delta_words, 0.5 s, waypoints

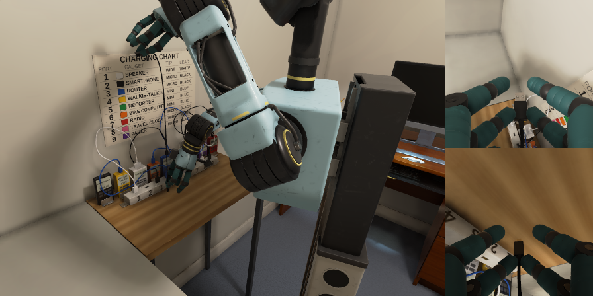R -142 509 790, -39 91 -11, 26 0 -96, 27, tips 19 -22 131, 19 22 131, -19 9 131, -19 -9 130. L -213 66 749, -74 62 -27, -48 -20 85, 17, tips 19 16 131, 19 -17 131, -19 -11 130, -19 16 131. Base. Camera 579, 2 42 91, 100 -5 0

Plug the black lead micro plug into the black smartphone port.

R open 1i500500500m500484493r500517493 L right 0 open 1t500500500i500500500m503510496r495491497 B500500500
